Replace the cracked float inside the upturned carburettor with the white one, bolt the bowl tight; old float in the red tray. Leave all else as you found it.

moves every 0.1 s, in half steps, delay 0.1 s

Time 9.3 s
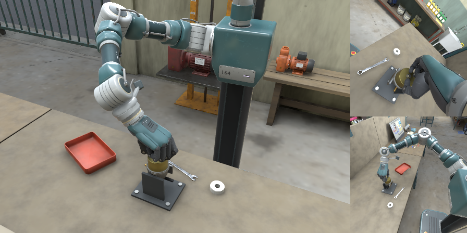C534 R490639402500600500594500467010t518529606i518564607m506544574r490540566l479539559e455570484

R504500501
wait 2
R504498501t500505500i500496501
R503496499
Ri501495500
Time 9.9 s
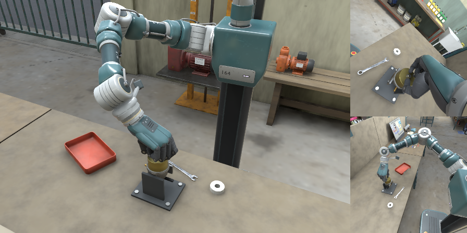C534 R490638401500600500594500467005t518533607i518562608m506544574r490540566l479539559e455570484

Rt500502500i501495500
Ri501495500
R503498503500498500500t500497500i500495500
R503500503500486500500t500502498i500496497
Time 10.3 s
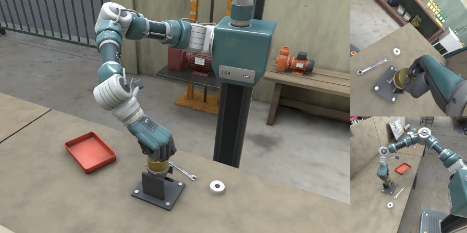C534 R490638401500600500595500467002t518533607i519557609m506544574r490540566l479539559e456570483

R502500501500472500500t500506496i501493495m500500498r500500498l500500498
R502500501500458500500t500506497i501495496m500500497r500500497
R504498501500444500500t500506498i501493497m500500497r500500497l500500498
R506498502500418500500m500500497r500501498l500501498
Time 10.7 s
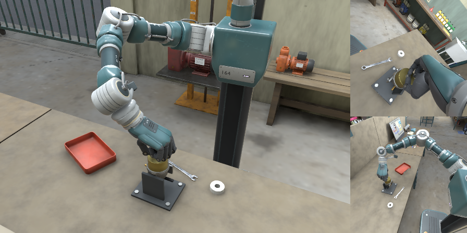C534 R491638401500600500600500494000t518535605i519556607m506544571r490540563l479539557e458573477

R505500504500396500500t501507497i502491496m500500497r500501498
R505500504500382500500t501508496i502490495r500501498l500501498
R505502504500380500500t501509496m500500498
R505502506500380500500t501510495i501489494r500500499e583514434
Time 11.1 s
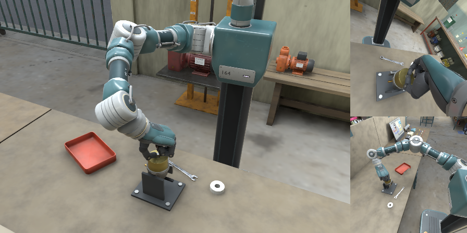C534 R491638402500600499576500565000t518535606i519556608m506544568r490541561l478540555e472579462

R505502506499380502500
R505502506499380502500t501511494i502489493r500500499
R505502506499380502500t501512494i502488493e543476482
R502502507501380503500
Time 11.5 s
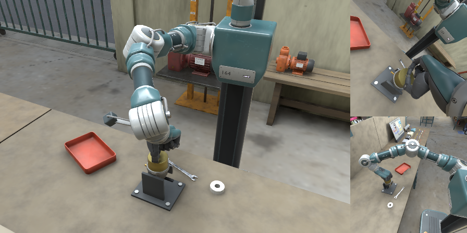C534 R491638402501600499504501600000t517535606i523555608m506544568r490541560l478540555e483577455

R500502506499378502500t502513493i498488492m500500499l500500499
R501502504499378502500
R501502504499380502500t503514492i500487491r500501499e483454528
R501502504499380502500
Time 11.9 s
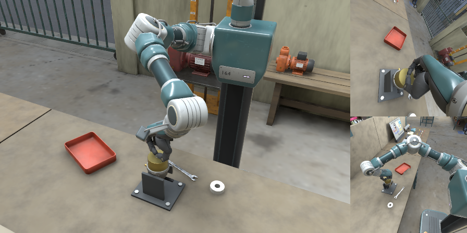C534 R491638403500600500429500570000t518535606i519555608m506544567r490541560l478540554e482568459

R501502504500380500500t503516492i503485491m500500499
R499502504500378500500
R499502502500378500500t502517490i503485490r499500499l501501499e441472561
R499502502498378499500
